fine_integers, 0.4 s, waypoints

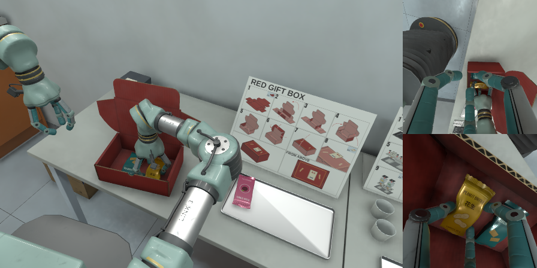R 526 -36 21, 0 0 -100, -5 100 0, 58, tips 0 -40 147, 31 19 147, -31 18 147. L 443 198 216, 0 -21 -98, 82 56 -12, 34, tips 0 25 147, 22 -12 147, -22 -13 147. Base. Camera -18 -334 746, 72 17 -67, 29 -96 6
52617,-3576,2137,840,-31403,1,5811,0,-3969,14691,3052,1869,14679,-3058,1838,14681,44302,19805,21561,13960,26871,-2802,3426,0,2495,14700,2173,-1244,14661,-2204,-1264,14697,0,0,0

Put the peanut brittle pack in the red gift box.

52628,-3490,1971,842,-31414,-14,8308,0,-4912,14673,4221,2422,14681,-4277,2453,14684,44295,19801,21567,13960,26874,-2795,3444,0,2516,14707,2183,-1243,14656,-2214,-1263,14693,-1,-5,0
